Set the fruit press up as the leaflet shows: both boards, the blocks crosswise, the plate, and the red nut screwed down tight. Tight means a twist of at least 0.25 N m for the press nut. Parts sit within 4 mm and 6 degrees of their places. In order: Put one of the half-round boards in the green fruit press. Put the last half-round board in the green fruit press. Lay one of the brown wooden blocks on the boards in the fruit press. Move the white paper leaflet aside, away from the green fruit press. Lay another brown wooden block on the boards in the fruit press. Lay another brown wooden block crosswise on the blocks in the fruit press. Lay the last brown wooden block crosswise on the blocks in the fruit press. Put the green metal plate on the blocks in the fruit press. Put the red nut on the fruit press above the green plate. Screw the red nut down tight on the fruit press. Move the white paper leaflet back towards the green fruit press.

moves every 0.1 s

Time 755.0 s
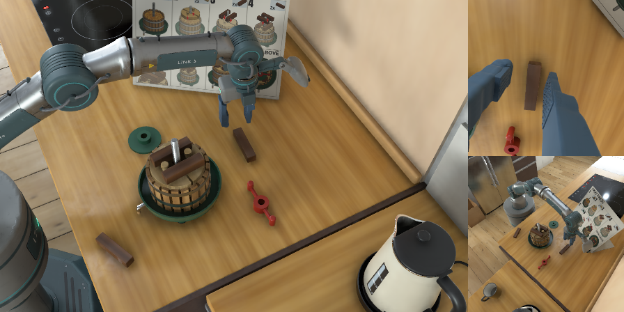C555 R511774475504600503596496529045e418704444

R498498502497489504500
hold
R498499499
hold
R498501499
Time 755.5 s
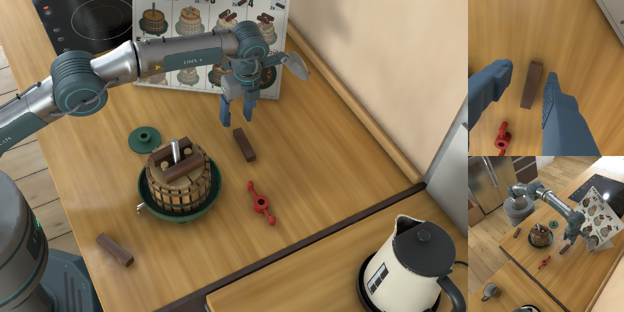C555 R511773476500600500592500538045e420709446

R497511499
R496522499
R496526499
R497524499
R497518499
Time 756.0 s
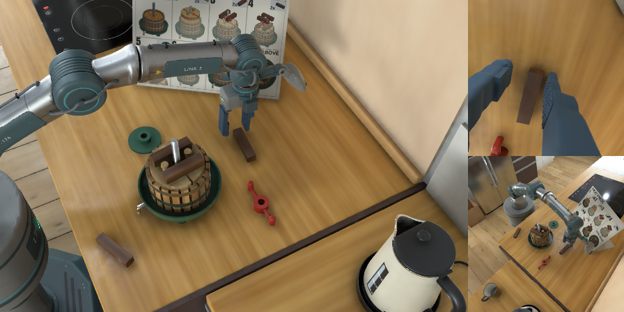C555 R510784476500600500593500538045e420708446

R497513499
R497507499
R497503499
hold
hold
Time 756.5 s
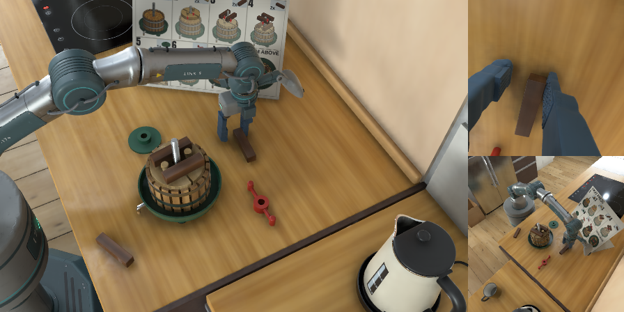C555 R509788476500600500593500538045e420708446

hold
R499499499500500500460
R499499499500500500460
R499499499500500500460
R498498499500500499476
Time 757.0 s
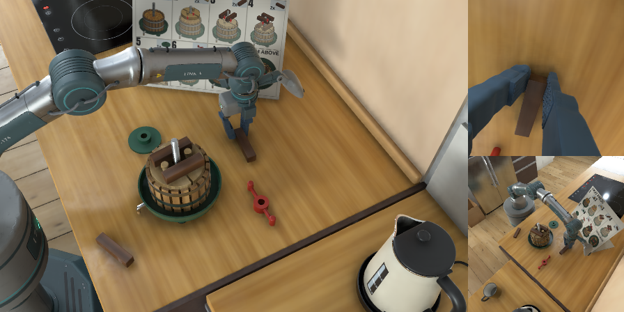C555 R509789476500600500593500538023e420708446

hold
hold
R499496500
R499490500
R499482499
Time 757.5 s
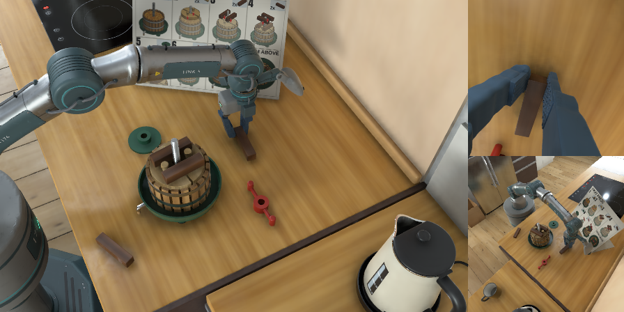C555 R509786476501600500593499538022e419707446

R499476499
R499479499
R498489499
hold
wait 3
R499498500
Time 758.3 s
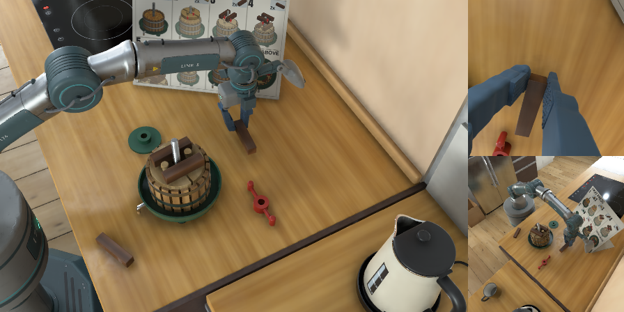C555 R509780476501600500593499538022e419706446

R500498500
hold
hold
hold
R486476493500499500500
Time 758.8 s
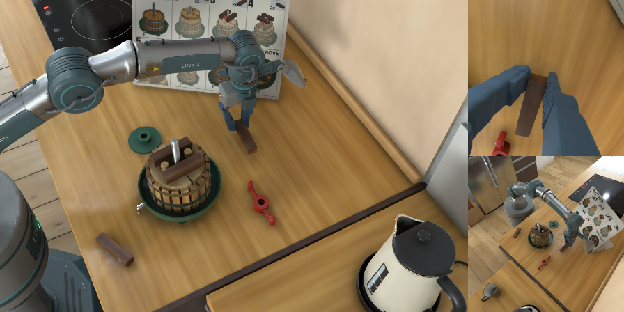C555 R509780476501600500593499538022e419706446

R474453486
R467440483500498500500
R468444484
R470447484500498501500
R469447483
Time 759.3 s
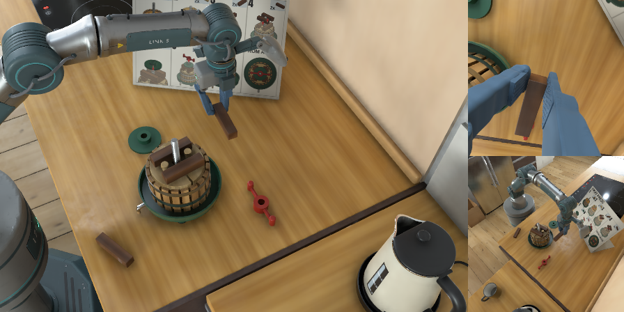C555 R494753468501600501591499541022e403683439

R465451480500498501500
R463456478500497501500
R461464475499496501500
R459470471499495501500
R455477467500495501500
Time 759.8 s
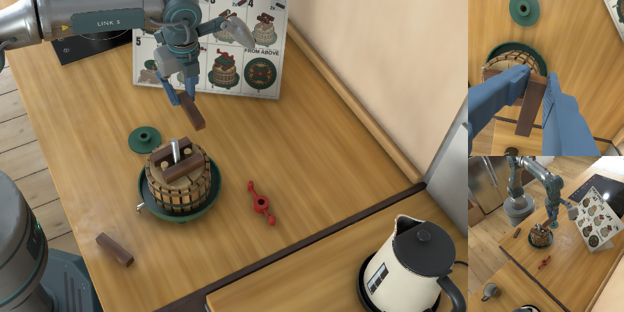C555 R475732456501600500589499547022e382666431

R453483464500494501500
R455491464500494501500
R462501466500494501500
R482519474499496501500
R501533483499498501500
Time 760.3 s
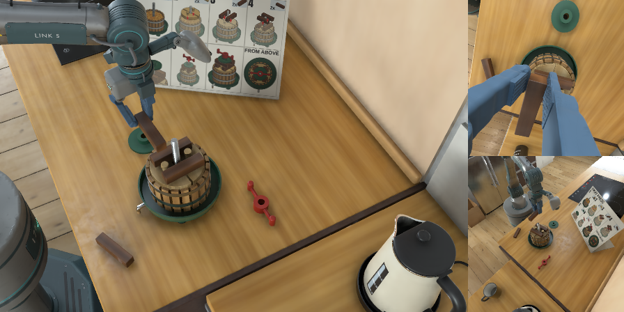C555 R455731439501600501583498555022e362657422

R512536490499499501500
R511528494
R504514496
R500504499
hold
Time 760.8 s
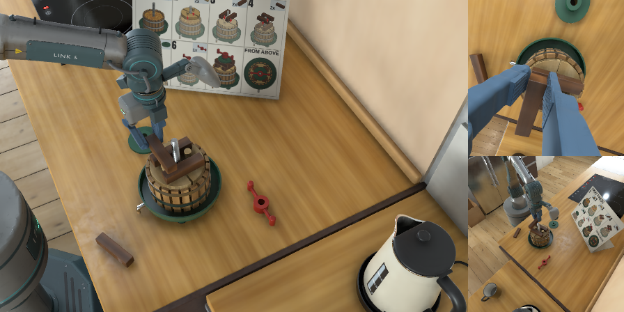C555 R459743436500600501583500556022e368659422

hold
hold
hold
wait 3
R501502503
R504507506
